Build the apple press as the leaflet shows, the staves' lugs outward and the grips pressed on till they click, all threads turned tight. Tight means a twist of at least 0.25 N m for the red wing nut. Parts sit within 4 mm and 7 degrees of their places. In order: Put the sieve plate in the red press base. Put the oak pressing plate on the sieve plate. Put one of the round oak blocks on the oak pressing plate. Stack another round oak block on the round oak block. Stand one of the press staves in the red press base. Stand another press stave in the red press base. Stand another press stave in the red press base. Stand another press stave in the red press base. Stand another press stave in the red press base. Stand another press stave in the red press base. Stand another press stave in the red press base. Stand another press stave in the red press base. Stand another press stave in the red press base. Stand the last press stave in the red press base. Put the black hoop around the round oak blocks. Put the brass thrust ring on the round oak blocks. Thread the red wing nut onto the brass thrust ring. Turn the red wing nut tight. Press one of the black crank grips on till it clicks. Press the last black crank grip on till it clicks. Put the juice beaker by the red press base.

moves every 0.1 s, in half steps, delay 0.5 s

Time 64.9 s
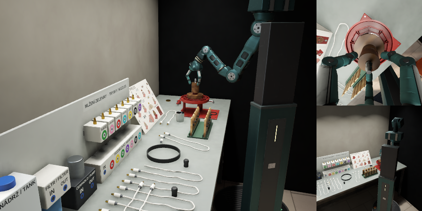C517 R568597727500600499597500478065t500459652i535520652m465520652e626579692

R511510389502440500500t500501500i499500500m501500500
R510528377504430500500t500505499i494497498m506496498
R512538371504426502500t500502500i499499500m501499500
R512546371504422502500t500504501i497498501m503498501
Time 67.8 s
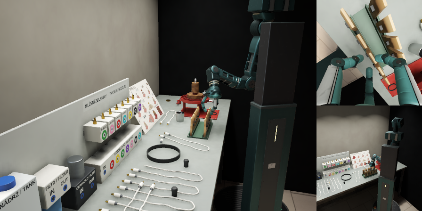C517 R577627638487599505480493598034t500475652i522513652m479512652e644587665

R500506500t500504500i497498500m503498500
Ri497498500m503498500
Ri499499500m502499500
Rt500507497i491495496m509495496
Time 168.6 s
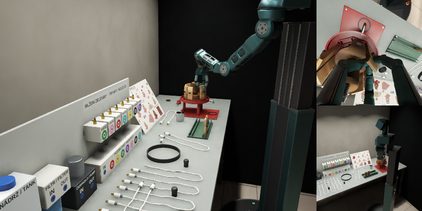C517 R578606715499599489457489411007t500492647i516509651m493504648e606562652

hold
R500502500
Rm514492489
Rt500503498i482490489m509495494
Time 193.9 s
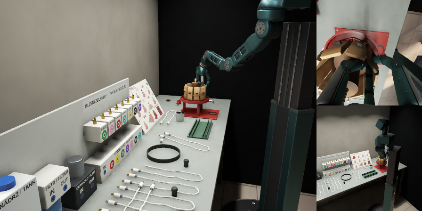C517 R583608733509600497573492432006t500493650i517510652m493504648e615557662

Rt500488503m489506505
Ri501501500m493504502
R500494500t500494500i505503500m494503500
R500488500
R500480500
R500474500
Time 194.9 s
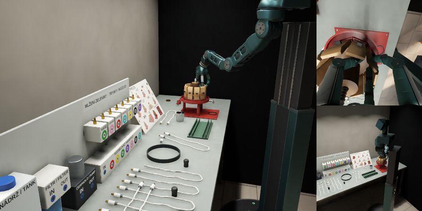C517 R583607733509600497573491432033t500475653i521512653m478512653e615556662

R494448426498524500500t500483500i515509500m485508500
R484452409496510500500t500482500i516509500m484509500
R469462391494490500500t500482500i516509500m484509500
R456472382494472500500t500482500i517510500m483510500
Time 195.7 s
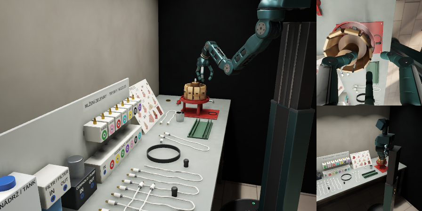C517 R581588717507600495563492422076t500453653i540523653m460523653e613564654

R436500373498454502500
R434500373498454502500t500492500
R434500375498456502500t500496500
R436502375498460502500t500499499
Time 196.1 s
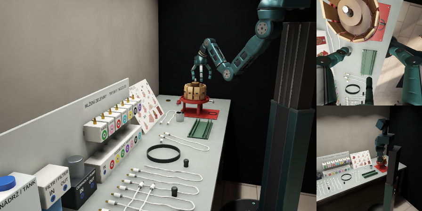C517 R570585692507600496581492443123t500430653i560535653m440535653e609570642

R436504375498464502500t500501500
R436504375498466502500
R436504375498466502500
R436504375500468502500
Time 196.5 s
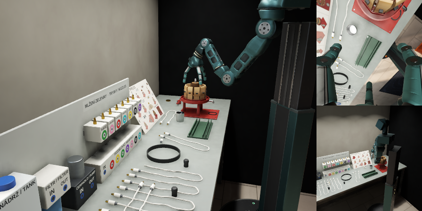C517 R557584666506600498596493472148t500416653i573542652m427542652e604574631

R436504375500468502500
R436504375498468502500
R436504377498470502500
R438504377500470502500
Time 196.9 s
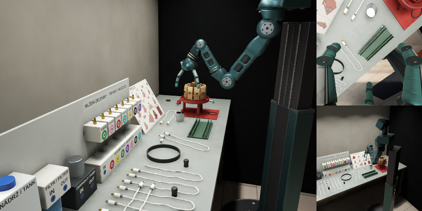C517 R544585640506600499600494497148t500416652i573542652m427542652e598575619

R440504377500468502500
R440502375498468502500
R438502375498466504500
R440504379498466504500
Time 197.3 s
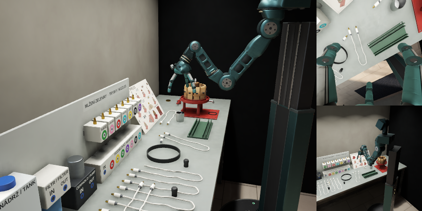C517 R531586615505600501598495520148t500416653i573542652m427542652e591572608

R442504383496466504500
R447502388496468504500
R453500404496472506500
R464502426496478506500
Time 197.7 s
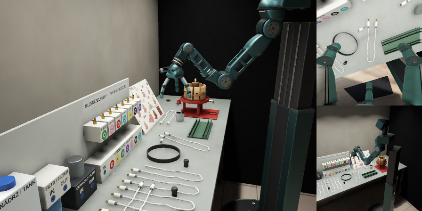C517 R518586589505600502591495541148t500416653i573542652m427542652e584567596

R480500461496486504500
R491500488
hold
hold
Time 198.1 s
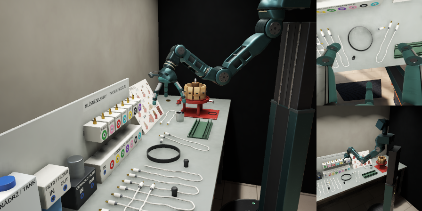C517 R507587565502600502579497562148t500416653i573542652m427542652e577558586

hold
hold
R500502500
R500510500e500510500
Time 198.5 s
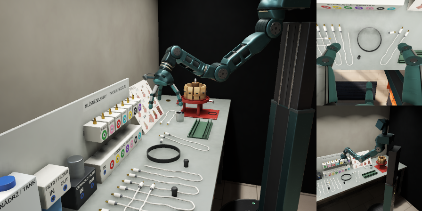C517 R503588557500600500573500568148t500416653i573542652m427542652e575556584

R500522500e500522500
R500534500e500534500
R500542500e500540500
R500550500e502546500
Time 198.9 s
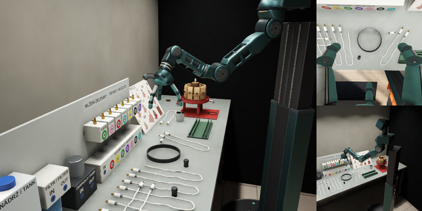C517 R503588558500600500573500568148t500416653i573542652m427542652e575556584

R500554500e502548500
R500548500e500546500
R502546500e500546500
R500544500e500544500
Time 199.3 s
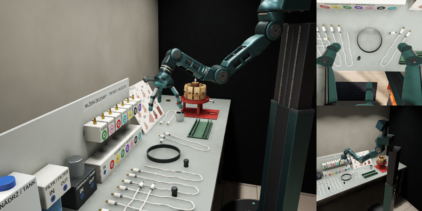C517 R503594558500600500573500568148t500416653i573542652m427542652e575562584

R500542500e500544500
R500542500e500544500
R500544500e500544500
R500544500e500544500
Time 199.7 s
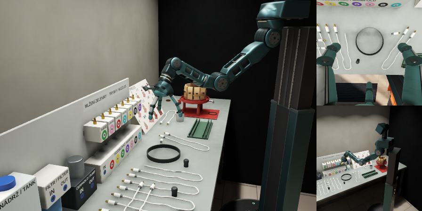C517 R503603558500600500573500568148t500416653i573542652m427542652e576572584

R500542500e500544500
R500542500e500544500
R500544500e500544500
R500544500e500544500
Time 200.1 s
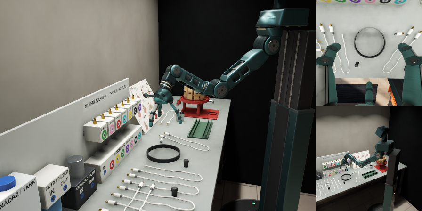C517 R503612558500600500573500568148t500416653i573542652m427542652e576581584

R500544500e500544500
R500544500e500544500
R500542500e500544500
R502542502e500544500
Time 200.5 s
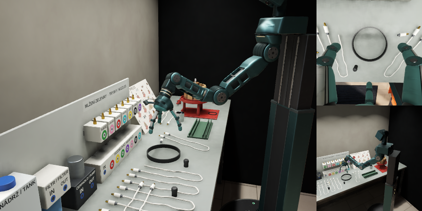C517 R503621558500600500573500568148t500416653i573542652m427542652e576590584

R500542500e500542500
R500538500e498540500
R500528500e496536498
R500516500e498524500
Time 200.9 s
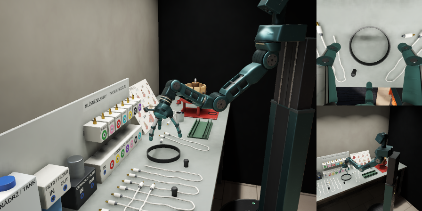C517 R503631558500600500573500568148t500416653i573542652m427542652e576599584

R500506500
hold
hold
hold
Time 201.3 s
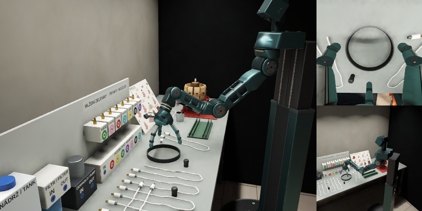C517 R503639558500600500573500568148t500416653i573542652m427542652e575607584

hold
Rt500497499i503502499m498501499
Rt500489494i509505495m491505495
Rt500481488i516509490m484509490
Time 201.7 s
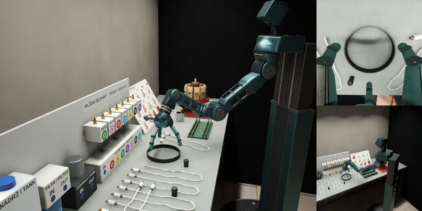C517 R503640558500600500573500568148t500416653i573542652m427542652e575608584

Rt500479485i518511487m481511487
Rt500484488i515508489m486508489
Rt500493493
hold
hold
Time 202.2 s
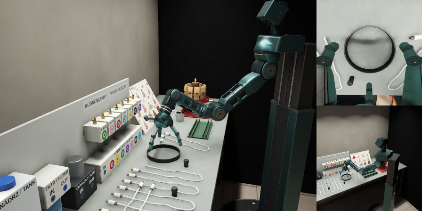C517 R503640558500600500573500568148t500406647i580546648m419547648e575608584

R500522502
R500544504
R500556504
R500552502
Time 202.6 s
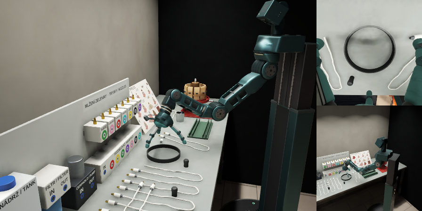C517 R503640558500600500573500568148t500391635i594554638m406554638e575608584

R500542500
R500532500
R500522500
R500516500t500504504i497498501m503498502
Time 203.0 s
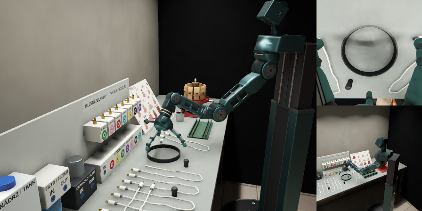C517 R503647558500600500573500568148t500391635i595555638m406555637e577611585

R500512500t500507506i492495505m508495506
R500508500i491495506m505497503
Rt500505504i496498502m504498502
Rt500504503i497499501m502499501
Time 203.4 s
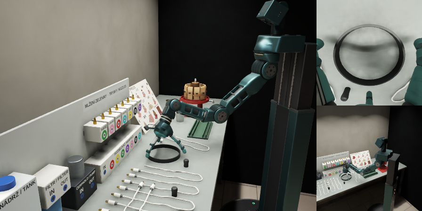C517 R503654558500600500573500568148t500391635i595555638m406555637e578612585

Rt500504503i498499501m503498502
Rt500501500i495497503m505497503
Rt500507503i486492508m514492507
Rt500504503i497499503m504498503
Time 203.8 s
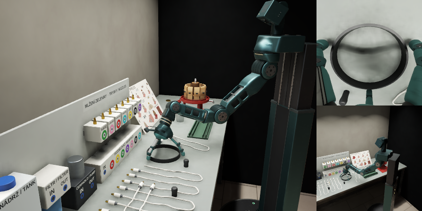C517 R503656558500600500573500568148t500398641i587550643m412551641e579613585

Rt500502502i503502498m498501500
R500502500t500501500i496498502m503498502
Rt500513505i476486509m522487509
Rt500530509i457475511m542476511
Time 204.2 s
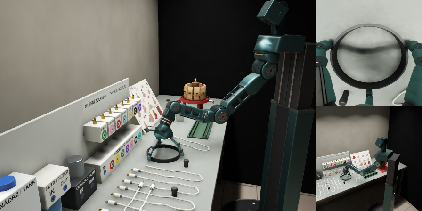C517 R503656558500600500573500568148t500402643i582548645m417548645e579613585

Rt500534509i454473509m545474509
hold
hold
Rm544474508
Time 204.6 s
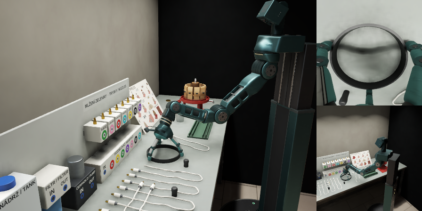C517 R503656558500600500573500568148t500405645i581547646m419547646e579613585

Rm544474508
hold
R500498500
R500492500
R500482500
R498472500
R501462518500508498500
R505452552502520496500
R508444586504532496500i456474508m543474508
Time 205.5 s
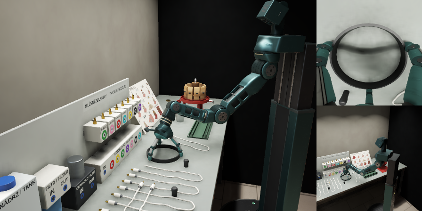C517 R503656558500600500573500568148t500407646i579546647m420546647e579613585

R511442610504542496500i457473508m543473508
R516442621504546494500i457473508m543473508
R518442627504544494500i457473508m543473508
R520442629504540496500i457473508m543473508
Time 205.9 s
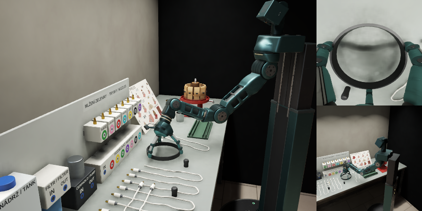C517 R504650561501600500576499565148t500407646i579546647m420546647e578612587

R522442631502538498500i457473508m543473508
R526442631502534498500i457473508m543473508
R528442631502530498500i457473508m543473508
R530444631502526500500i457473508m543473508
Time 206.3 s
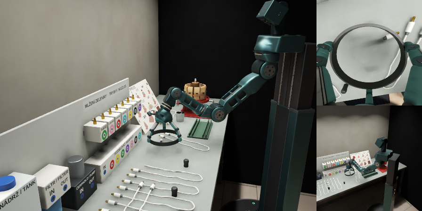C517 R507637586505600502593495537148t500407646i579546647m420546647e577612596

R530444631500526502500i457473508m543473508
R534444630500522502500i457473508m543473508
R536442628500518502500t500534508i457473508m543473508
R540442626502514504500i458473508m543472508
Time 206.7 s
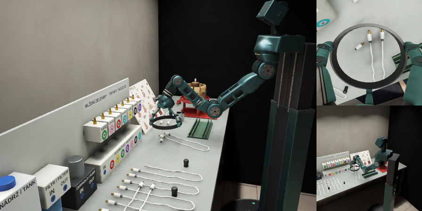C517 R511627610506600501599494516148t500407646i579546647m420546647e575610608

R542444626502512506500i458473508m542472508
R546444626502508506500i458473508m542472508
R548444626502506506500i458473508m542472508
R550444624502506506500i458473508m542472508
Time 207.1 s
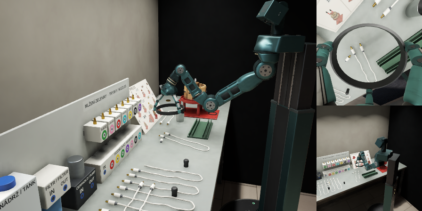C517 R518616637505600500600495499148t500407646i579546647m420546647e575605624

R554444622504506506500i458472508m542472508
R558444617504504506500i458472508m542472508
R564446615506502506500i458472508m542472508
R572450613i458472508m542472508
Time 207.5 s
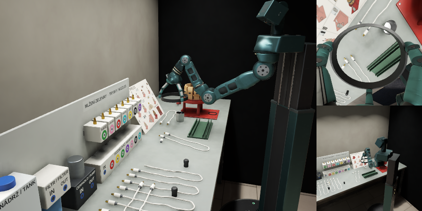C517 R526604663501600501600499491148t500407646i579546647m420546647e578597642

R577454610506500502500i458472508m542472508
R583460606504504498500i458472508m542472508
R589470604500510498500i458472508m542471508
R595480600496520498500i458472508m542471508
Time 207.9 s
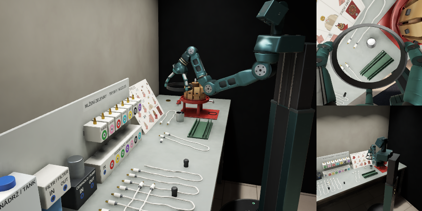C517 R539592691497600503599504488148t500407646i579546647m420546647e586588658

R597490595496532498500i459472508m542471508
R590496586496538496500i459472508m542471508
R578500572494540496500i459472508m542471508
R554502549496530498500i459472508m542471508
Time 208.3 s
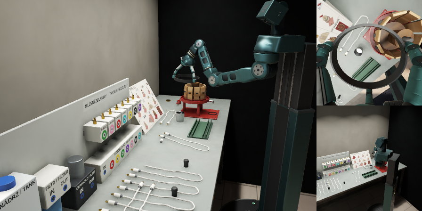C517 R554584710497600505599504486148t500407646i579546647m420546647e597577671

R527500525500516500500i459472508m542471508
R508500508502506500500i459472508m542471508
R500498500i459472508m542471508
Ri459472508m542471508
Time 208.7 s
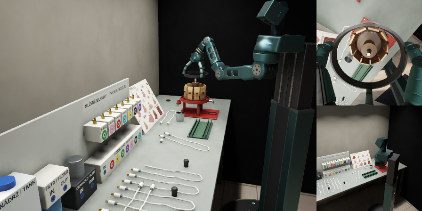C517 R573583729500600502594501465148t500407646i579546647m420546647e609570679

Ri459472508m542471508
Ri459472508m542471508
R490500492i459472508m542471508
R469502479i459471508m541470508
